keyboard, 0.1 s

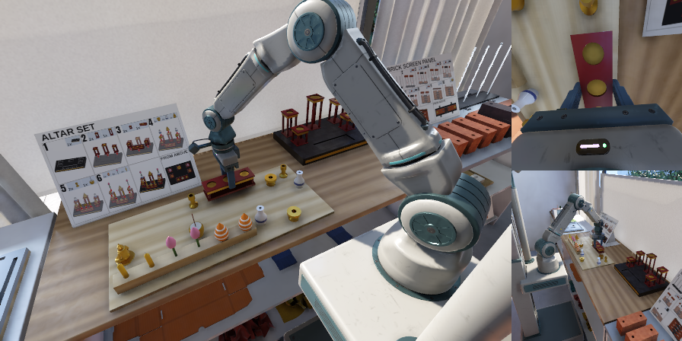R -121 519 652, 0 100 0, -44 0 90, 56. Base. Camera 587, -4 60 80, 100 6 0

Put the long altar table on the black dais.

> d12 r12 w8 x5
